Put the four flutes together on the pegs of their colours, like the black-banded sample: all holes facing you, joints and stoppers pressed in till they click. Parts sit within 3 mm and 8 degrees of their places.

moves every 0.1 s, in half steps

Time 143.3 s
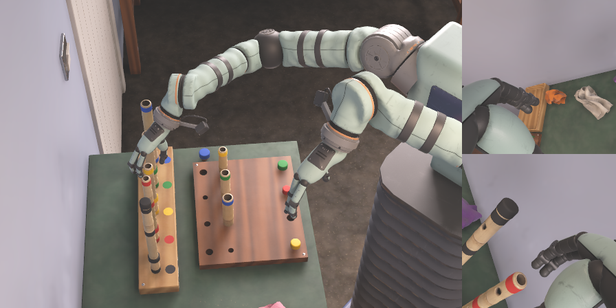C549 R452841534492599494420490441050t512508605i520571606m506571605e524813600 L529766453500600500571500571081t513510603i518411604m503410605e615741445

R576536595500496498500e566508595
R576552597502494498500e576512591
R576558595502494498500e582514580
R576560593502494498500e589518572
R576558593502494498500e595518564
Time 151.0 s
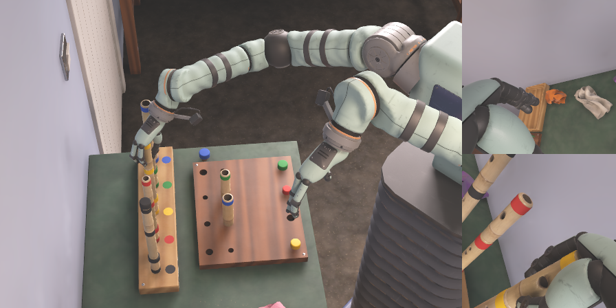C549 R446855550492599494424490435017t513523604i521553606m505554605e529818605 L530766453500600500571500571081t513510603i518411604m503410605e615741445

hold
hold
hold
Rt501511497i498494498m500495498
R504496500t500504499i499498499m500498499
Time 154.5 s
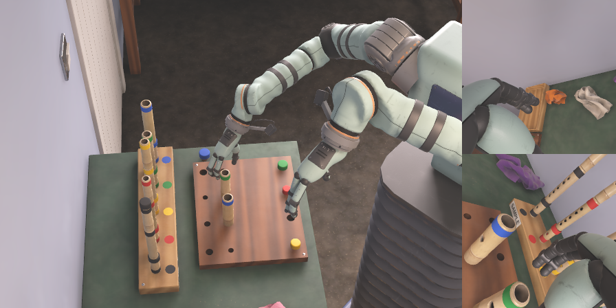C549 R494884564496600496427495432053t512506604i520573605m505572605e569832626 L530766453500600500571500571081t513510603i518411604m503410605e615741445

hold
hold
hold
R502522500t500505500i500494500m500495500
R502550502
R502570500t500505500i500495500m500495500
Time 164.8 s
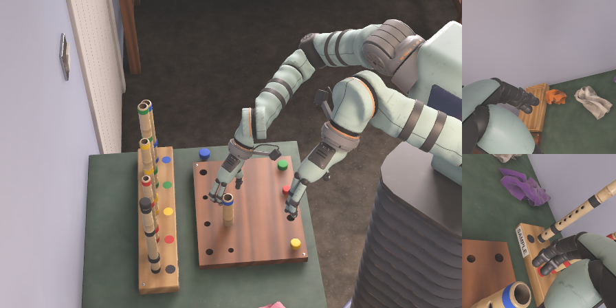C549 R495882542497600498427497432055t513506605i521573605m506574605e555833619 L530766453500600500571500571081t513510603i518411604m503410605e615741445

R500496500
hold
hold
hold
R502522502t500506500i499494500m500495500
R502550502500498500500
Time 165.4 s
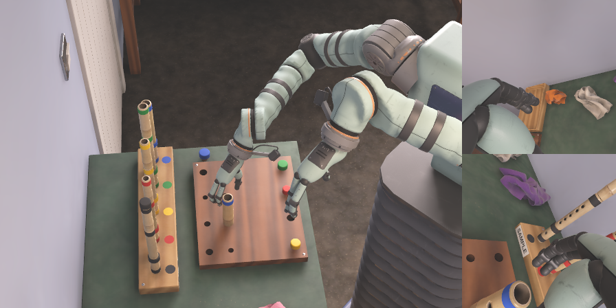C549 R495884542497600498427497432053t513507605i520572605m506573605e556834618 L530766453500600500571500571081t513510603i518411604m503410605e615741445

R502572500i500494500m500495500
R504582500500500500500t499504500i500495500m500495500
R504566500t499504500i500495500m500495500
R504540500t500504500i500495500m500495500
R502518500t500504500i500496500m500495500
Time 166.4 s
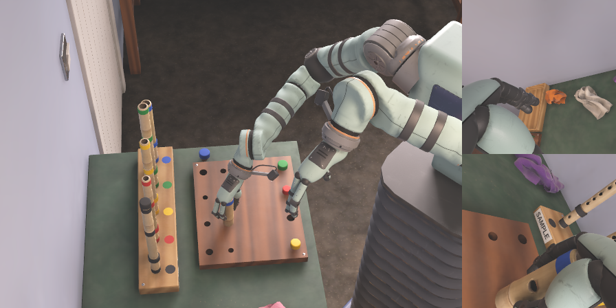C549 R495902542497600497427496432026t513518605i520557605m506557606e558841613 L530766453500600500571500571081t513510603i518411604m503410605e615741445

Rt500500499i500496501m500499500
R504500502t500507499i500499500m500497499
R504476502t501513497i499497498m500495497
R502446502t501517496i499494498m499492497
R498408504i499494498
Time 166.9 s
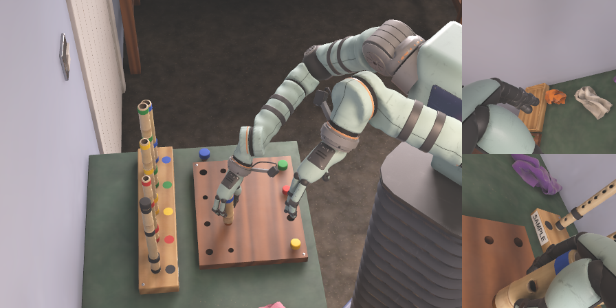C549 R494897542498600498427497432023t513520604i520556605m506556605e558839615 L529766453500600500571500571081t513510603i518411604m503410605e615741445

R494384510i499493498m499491497e477452532
R482380520
R471384533
R457392547
R447404557500502500500
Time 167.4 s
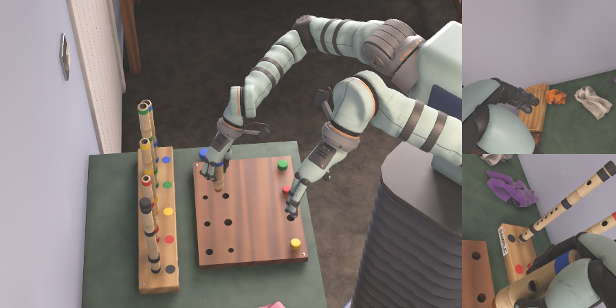C549 R487867550498600498427497432023t513520604i520556605m505556605e550820625 L530766453500600500571500571081t513510603i518411604m503410605e615741445

R441414563e482432522
R437420567e486446514
R435420569e484452506
R435420569e482458500
R435422569
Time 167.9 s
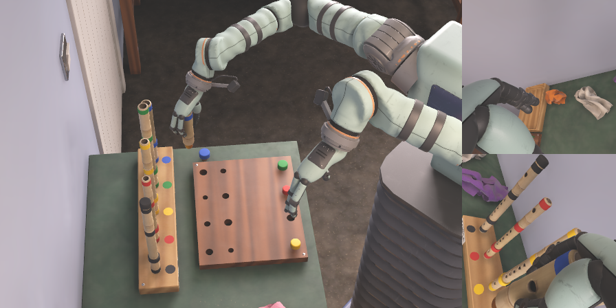C549 R469845568498600497426497432023t513520604i520556605m505556605e546805629 L530765453500600500571500571081t513510603i518411604m503410605e615741445

R435424569
R435422571
R435422571502502500500
R433430571
R435444569
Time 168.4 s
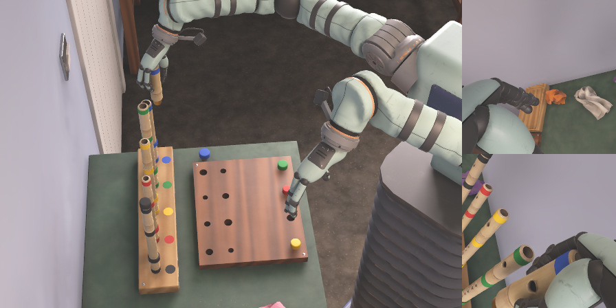C549 R450825588498600497426497433023t513520604i520556605m505556605e536794623 L529766453500600500571500571081t513510603i518411604m503410605e615741445

R455490551500502502500
R479538528
R494550512
R500536504t499515496
R504520500
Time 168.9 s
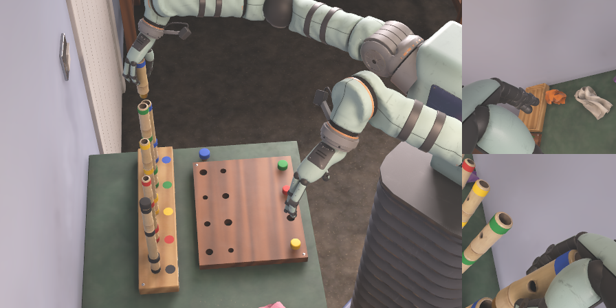C549 R443831596498600497426496433023t513520604i520556605m505556605e532797618 L529766453500600500571500571081t513510603i518411604m503410605e615741445

R506512498
hold
R504498500
hold
hold
hold
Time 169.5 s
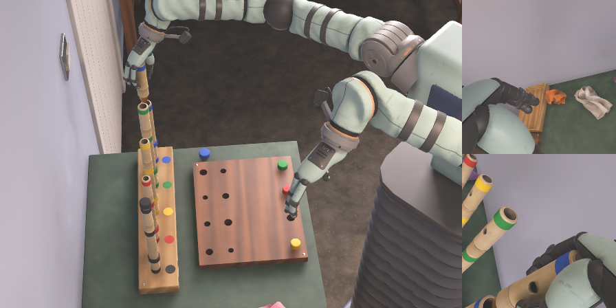C549 R443833595498600497426496433022t512520604i520556605m505556606e532798618 L529766453500600500571500571081t513510603i518411604m503410605e615741445

hold
R506496500t501510498i499496499m501494498
hold
R506496500
Rt501511498
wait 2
R506500498500502500500t502513497i500495499m499493497
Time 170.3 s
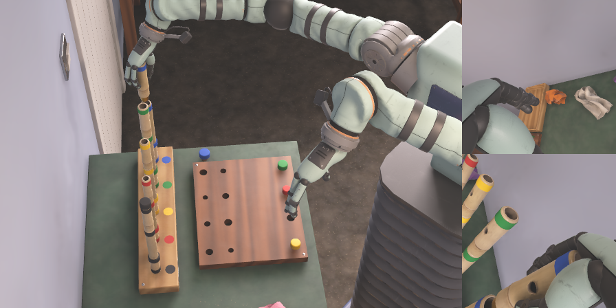C549 R443833595498600497426496433023t512520605i519556605m506556606e532798618 L529766453500600500571500571081t513510603i518411604m503410605e615741445

R508504496
R508506498
R506510500
R504512500i499494498m500493497
R504514500t501514496
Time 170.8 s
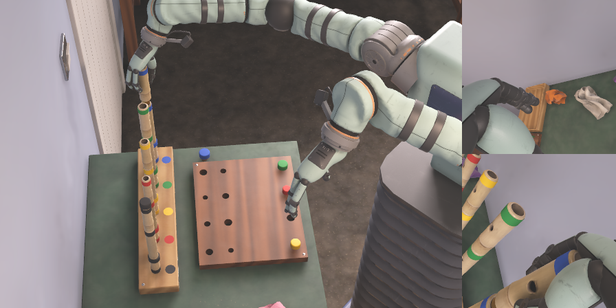C549 R443837595498600497425497434023t513520605i520556605m505556605e533800618 L530766453500600500571500571081t513510603i518411604m503410605e615741445

R504518500
R504522500
R502524500t501515496m500492497
R500522502i499494498
R500524504500500500500
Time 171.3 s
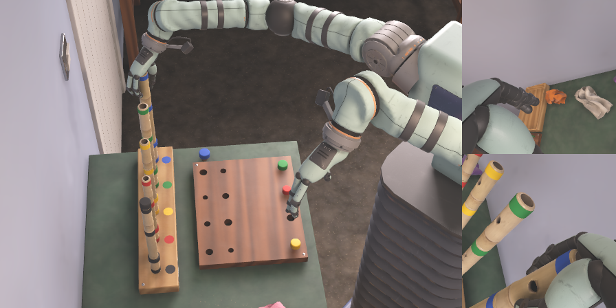C549 R443841595497600497425496434023t513520604i520555605m506556605e532803617 L530765453500600500571500571081t513510603i518411604m503410605e615741445

R498518504
R502508502
R506498500
R504496500
hold
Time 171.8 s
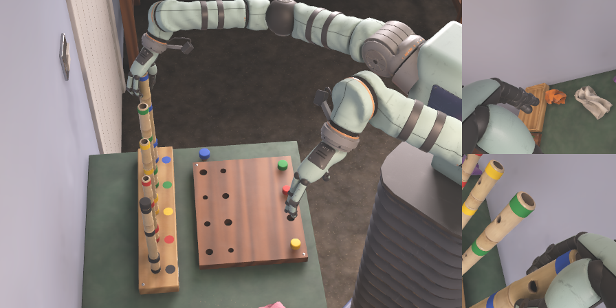C549 R443841595497600497425496434023t513520604i520555605m506556605e533803618 L529766454500600500571500571081t513510603i518411604m503410605e615741445

hold
hold
Rt501512497i499496499m499494498
R504496500t500504499i500499499m500498499
Rt500499500i500501500m500501500
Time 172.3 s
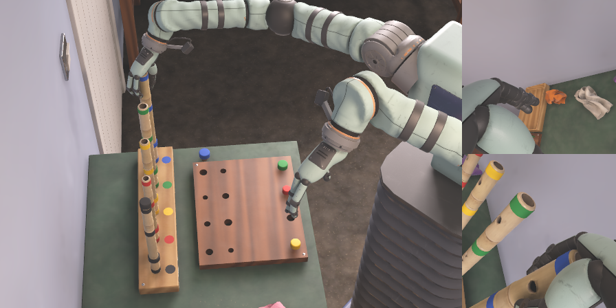C549 R443841595497600497425496434024t513520604i520556605m505556605e533803618 L530766453500600500571500571081t513510603i518411604m503410605e615741445

Rt500499500i500501500
Rt500498500i500502500m500502500
R506494500t500498500i500502500m500502500
R506490500t500495500i500506500m500507500
R504482500i500506501m500507500
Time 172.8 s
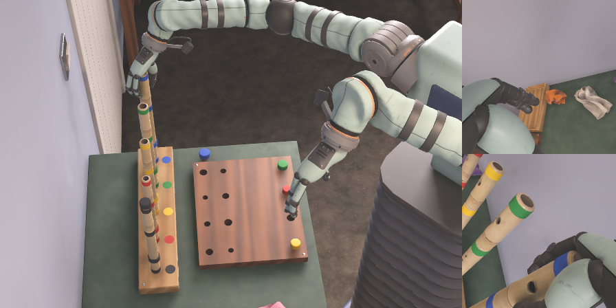C549 R444841595497600497425496434031t513516604i520560605m506560606e533802618 L530766453500600500571500571081t513510603i518411604m503410605e615741445

R504460500i500505501
R504434500
R506402500i500502500
R516392496500502500500
R552446483
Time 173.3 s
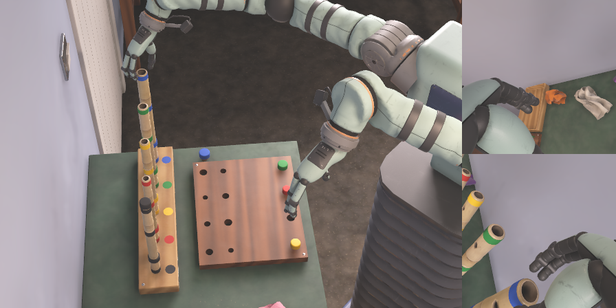C549 R444822595497600497425496434039t513513604i520565605m506566606e533792620 L529766453500600500571500571081t513510603i518411604m503410605e615741445

R588514472500502500500
R605554472500504498500
R609570472
R607576468498504498500
R605576466500504498500
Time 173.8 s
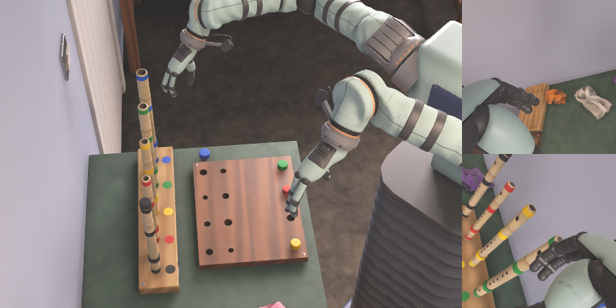C549 R470835587497600498422497437040t513513604i520566605m506566606e553801635 L530766454500600500571500571081t513510603i518411604m503410605e615741445

R605576466500504498500e574552523
R607576466500504498500
R607578466500504498500
R607576468500504498500
R607574468500504498500e580556495
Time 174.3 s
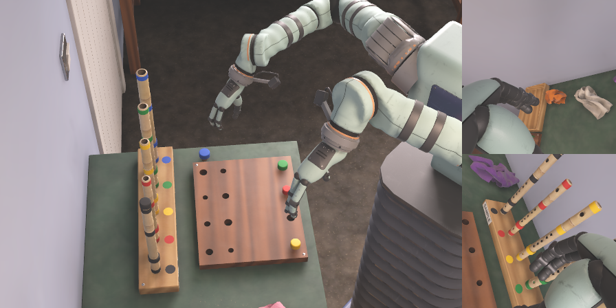C549 R499856578498600499420498441040t513513604i520566605m506566606e574814639 L530766453500600500571500571081t513510603i518411604m503410605e615741445

R605574468500504498500e584560484
R603576466500504498500e590560476
R601576466500504498500e595556468
R595582470e597550458
R584592474500502498500
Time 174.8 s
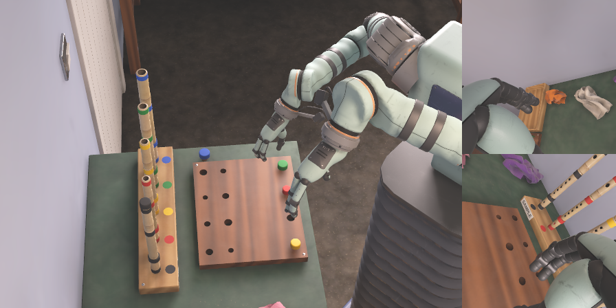C549 R526878569499600500417499444040t513513604i520566605m506566606e601831631 L530766453500600500571500571081t513510603i518411604m503410605e615741445

R564604481500504498500
R542610487502504498500
R522594494
R508566498
R502534500
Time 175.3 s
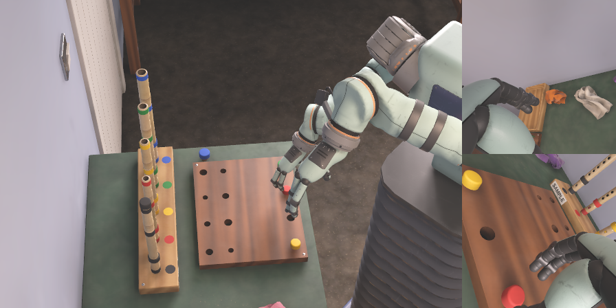C549 R536905566500600500416500446040t513513604i520566605m506566606e612839620 L530766453500600500571500571081t513510603i518411604m503410605e615741445

R502508500
hold
R502496498
Rt500503500i500497500m500497500
R498504500t500505500i500495500m500494500
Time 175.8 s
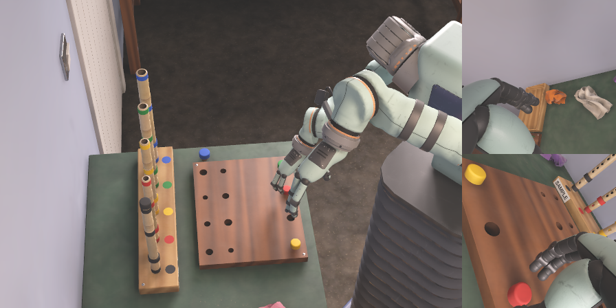C549 R536906566500600500416500446040t513513604i520566605m506565606e612840619 L530766453500600500571500571081t513510603i518411604m503410605e615741445

R496514502t500505500i500495500
R498522500t500505500i500495500m500494500
R500522500t500504500i500495500m500494500
R502512500t500504500i500495500m500494500
Rt500504500i500495500m500494500
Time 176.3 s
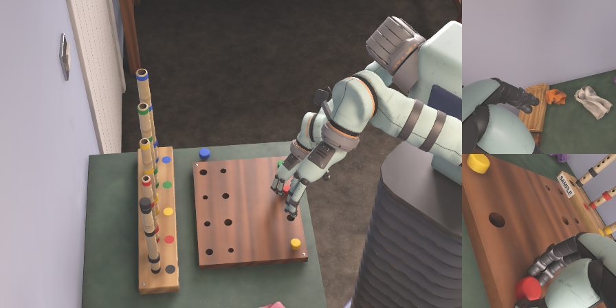C549 R535912566500600500416500446023t513520605i520557605m506555606e610841618 L530766454500600500571500571081t513510603i518411604m503410605e615741445

Rt500504500i500494500m500494500
R502498500t500502500i500494500m500496500
Rt500501500i500498500m500498499
Rt500507498i499498499m500496498
Rt501513497i499495498m499494497
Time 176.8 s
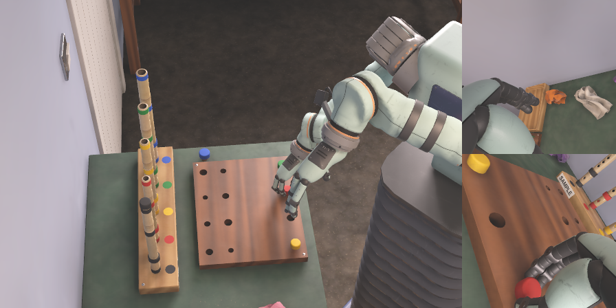C549 R535912566500600500416500446018t513522605i520553606m506552606e610841618 L530766453500600500571500571081t513510603i518411604m503410605e615741445

R504496500t501517495i499493497m499492496
R502474500
R498448498i498493498m500492497
R476428486
R448420475i498492498
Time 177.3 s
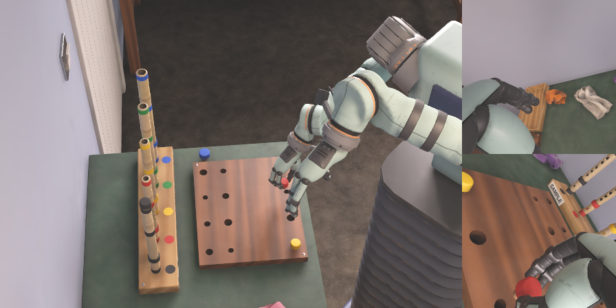C549 R531900564500600500416500446016t513523604i520553605m505552605e609840620 L530765454500600500571500571081t513510603i518411604m503410605e615741445

R427420467
R417422464
R413424460
R415424460
R417424462
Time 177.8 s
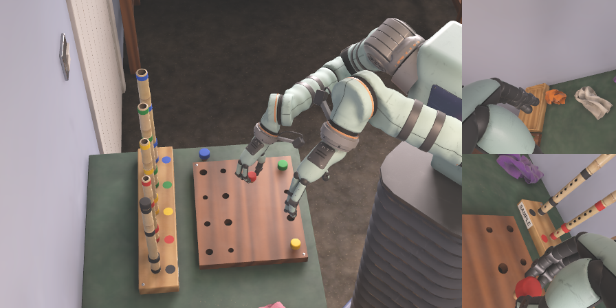C549 R508880554500600500416501446016t513523604i520553606m505552605e582844619 L529766453500600500571500571081t513510603i518411604m503410605e615741445

R417424464
R417424462
R417424462e395480464
R417424464e399474460
R417424464e403466458
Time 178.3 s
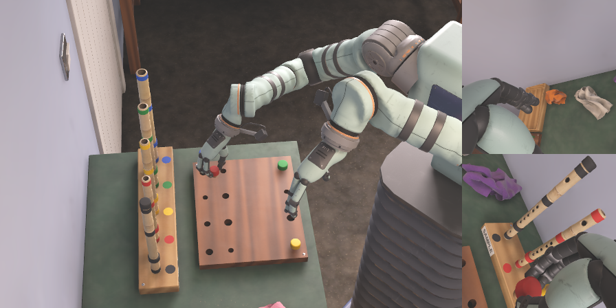C549 R484860544500600501416501446016t513523604i520553606m505552605e552839610 L529766453500600500571500571081t513510603i518411604m503410605e615741445

R417424464e409462452
R419422461e415458448
R419422461e421454443
R417424464e427450437
R417424464e435448431
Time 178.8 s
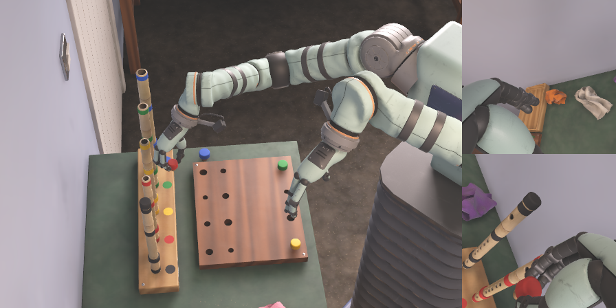C549 R460839534501600501416501446016t513523604i520553606m505552605e529827595 L529766453500600500571500571081t513510603i518411604m503410605e615741445

R421428463
R437454469
R456486477
R478510488
R496524498
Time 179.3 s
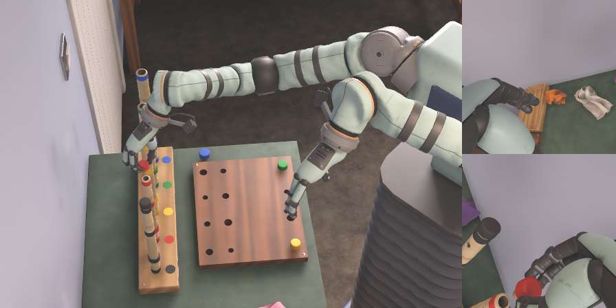C549 R447833527501600500416501446016t513523604i520553606m505552605e519818581 L529766453500600500571500571081t513510603i518411604m503410605e615741445

R502524502
R504516500
hold
R504500498
hold
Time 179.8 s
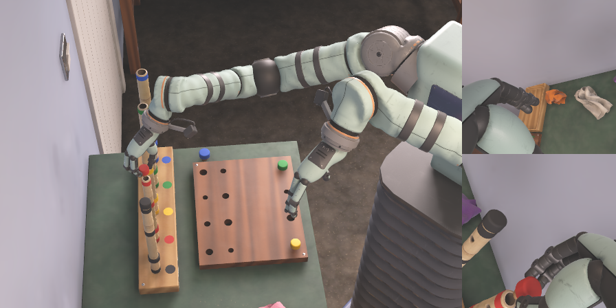C549 R446837527500600500416500446016t513523604i520553606m505552605e520820581 L530766453500600500571500571081t513510603i518411604m503410605e615741445

hold
R504500502498500498500t500515495
R504504504498500496500
R504508504500500496500
R504510502
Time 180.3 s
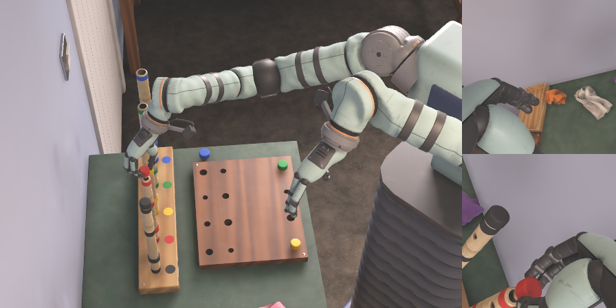C549 R447839528503600500416502446016t512523604i520552605m505552605e520820581 L530766453500600500571500571081t513510603i518411604m503410605e615741445

R504514500
R504514498
R504506500
R504500500
hold
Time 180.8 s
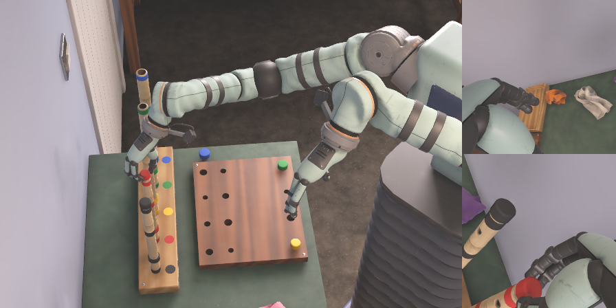C549 R447842528503600500416502446016t512523604i520552605m505552605e521821582 L529766453500600500571500571081t513510603i518411604m503410605e615741445

hold
Rt500511497i499494498m500494498
R504498500t500504499i500498499m500498499
Rt500499500i500501500m500501500
Rt500499500i500502500m500501500
Rt500499500i500502500m500502500
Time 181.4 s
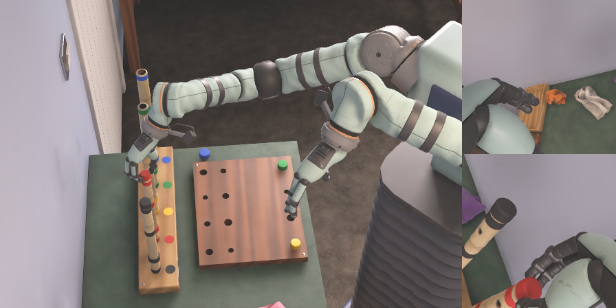C549 R447843528503600500416502446020t512521604i520554606m505553606e521822582 L529766453500600500571500571081t513510603i518411604m503410605e615741445

R504498500t500498500i500502500m500502500
R504506500496500506500t500494500i500507500m500507500
R506520502494500510500t500492500i500509500m500510499
R506540504492500516500t501495500m500508499
R506554502490500518500t501499500
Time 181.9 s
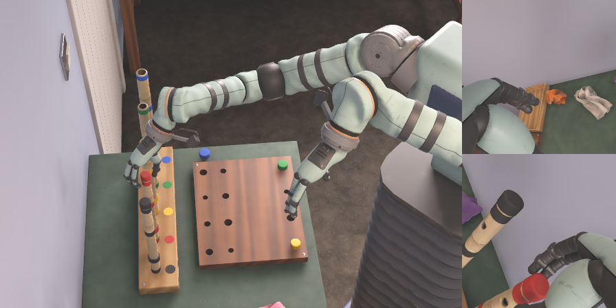C549 R447848528495600496416494446035t512515604i520563605m505563605e525826584 L530766453500600500571500571081t513510603i518411604m503410605e615741445

R506552502492500514500m500501500
R504542502496500510500
R502532500
R500526502
R500526502
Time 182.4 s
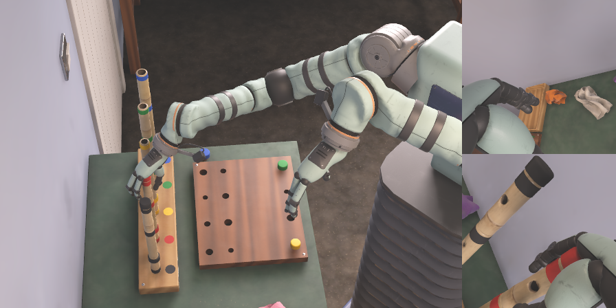C549 R446859528487599492417485446036t513515604i520564605m505564605e530833586 L530766453500600500571500571081t513510603i518411604m503410605e615741445

R498532504
R496534506
R496536504
R498524502
R502510500502500496500i500499500
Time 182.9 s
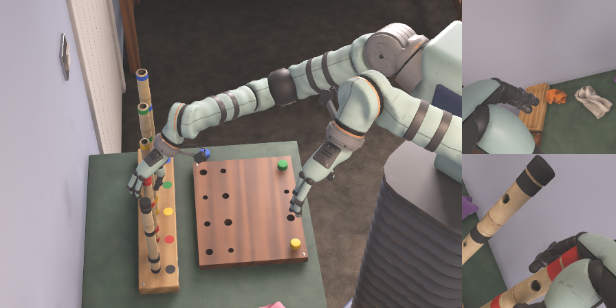C549 R447859528487599491417484446036t513515604i520564605m505564605e530833585 L531765453499600500571500571081t513510603i518411604m503410605e615741445

R502500498
R504492500
R506490500
hold
hold
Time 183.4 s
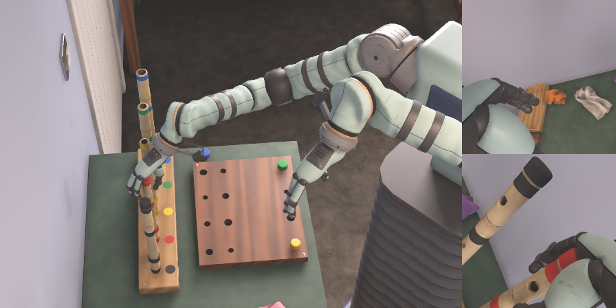C549 R447858528488599492417485446035t513515604i520563605m505564605e530833586 L529766453500600500571500571081t513510603i518411604m503410605e615741445

hold
hold
R502468500t500498500i500502500m500502500
R502434500e484482496
R504400500
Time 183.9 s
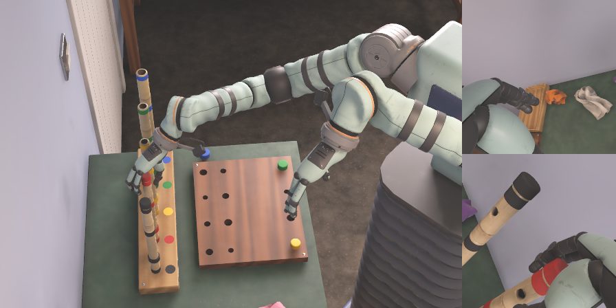C549 R447852528488599492417485446038t513514604i520564605m505565605e528831586 L529766453500600500571500571081t513510603i518411604m503410605e615741445

R514388498
R554434497502500498500
R594498494
R612540494502500496500
R616562494
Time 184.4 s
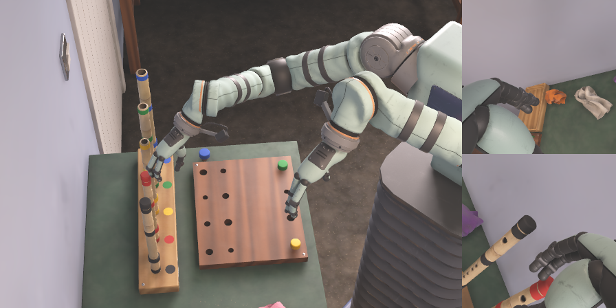C549 R463842527489599493417487446039t513514604i520565605m505566605e531831594 L530766453500600500571500571081t513510603i518411604m503410605e615741445

R616570492502500494500e565554527
R616570492504500494500e566552521
R616570492504498494500e568548521
R618570492504498494500
R618570492504500494500
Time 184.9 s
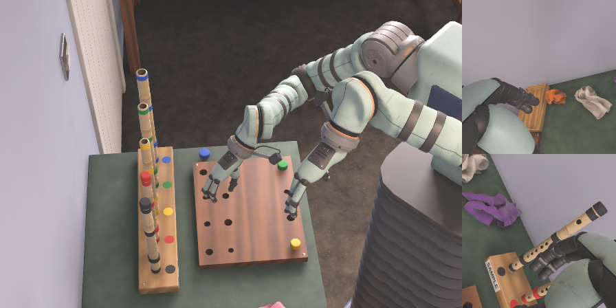C549 R494861525493600496416492446039t513514604i520565605m505566605e550845601 L529766453500600500571500571081t513510603i518411604m503410605e615741445

R616570492502500494500
R616568492502500494500
R614568492504500494500
R610572492504500494500
R602578492502498494500
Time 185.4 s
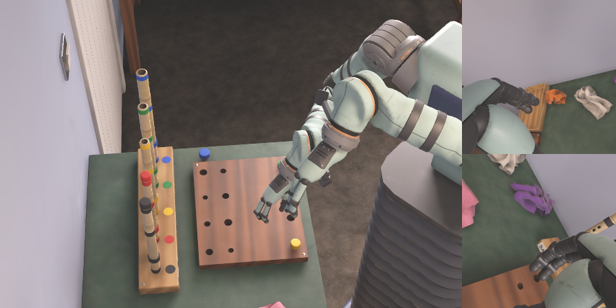C549 R525881523497600499416497446039t513514604i520565605m505566605e574853603 L530766453500600500571500571081t513510603i518411604m503410605e615741445

R580592495
R556602497502500496500e538500507
R530588499e514500502
R512562500
R504532500
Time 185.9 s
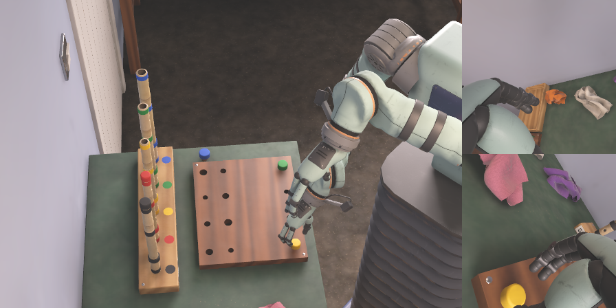C549 R538905522500600500416500446039t513514604i520565605m505566605e583854604 L530766453500600500571500571081t513510603i518411604m503410605e615741445

hold
hold
hold
hold
hold
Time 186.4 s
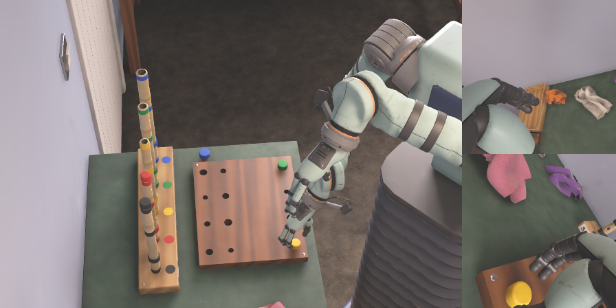C549 R538906522500600500416500446039t513514604i520565605m505566605e583854604 L530766453500600500571500571081t513510603i518411604m503410605e615741445

R500498500
R500498500
hold
hold
R502506500t500503500i500497500m500497500
